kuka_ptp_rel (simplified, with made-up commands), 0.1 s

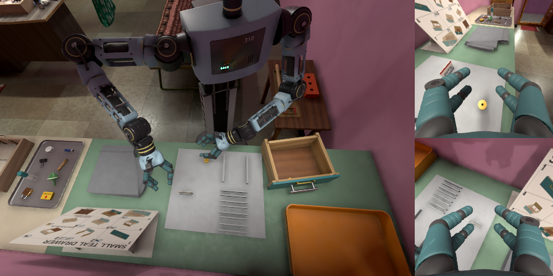R joints 61 111 -87 134 52 -30 130, 411 -401 263, 64 5 -77, 8 -100 1, 36, tips 18 -26 131, 19 26 131, -19 26 131, -19 -26 131. L joints 22 11 -70 93 66 -40 41, 282 -209 153, -11 -88 -47, -99 13 0, 46, tips 19 31 131, 19 -31 131, -19 -30 131, -19 30 131. Torso joints 822. Base. Camera 652 -253 947, -47 9 -88, 30 95 -6

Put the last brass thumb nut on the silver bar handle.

R: GRIP(35.8)
L: PTP_REL {A1 -0.27, A2 -0.41, A3 -0.18, A4 -2.02, A5 1.45, A6 0.87, A7 -2.39}
L: GRIP(46.2)
